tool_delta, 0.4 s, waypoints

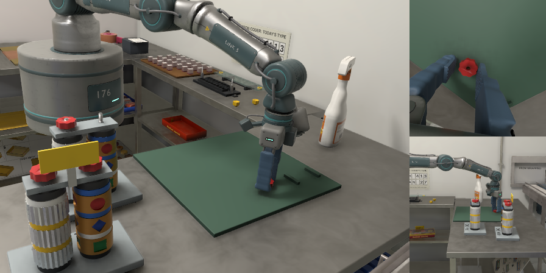R 186 450 794, 0 100 0, 40 0 92, 44. Camera 477, 3 41 91, 100 -7 0

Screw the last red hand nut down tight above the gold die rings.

R500500502501500500500
